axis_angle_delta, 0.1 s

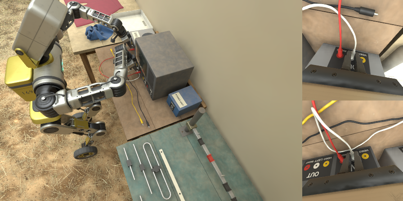R 511 84 849, 42 3 -91, -8 100 0, 10. L 533 311 850, 41 1 -91, -2 100 0, 10. Base. Camera 315 -667 1732, 22 46 -86, 95 -31 7

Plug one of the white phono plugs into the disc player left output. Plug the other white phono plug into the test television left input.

right position: 1.1 0.1 0.1; rotation: 0.25 -0.97 -0.04 1.3; gripper: 0.0
left position: 0.8 0.0 0.1; rotation: 0.04 -1.00 0.06 0.9; gripper: 0.0
base: 0.0 0.0 0.0
